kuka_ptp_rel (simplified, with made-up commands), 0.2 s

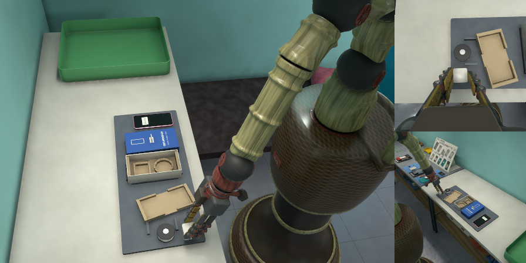R joints -26 5 64 84 -49 12 73, 552 209 51, 36 0 -93, 0 -100 0, 39. Torso joints 248. Camera 710 718 1003, -20 -66 -72, -97 22 6

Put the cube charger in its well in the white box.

PTP_REL {A1 0.50, A2 -0.41, A3 -3.17, A4 3.04, A5 2.01, A6 0.17, A7 -2.51}
GRIP(35.0)
